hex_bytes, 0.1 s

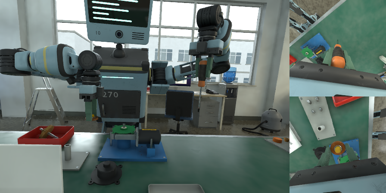R -202 166 555, 0 100 0, -3 0 100, 47. L 226 -10 577, -1 100 1, 72 1 -69, 29. Base. Camera 318, 1 15 99, 100 -4 0

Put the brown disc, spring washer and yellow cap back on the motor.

70C83E801800800800AAE800800800800800800FEE800800800
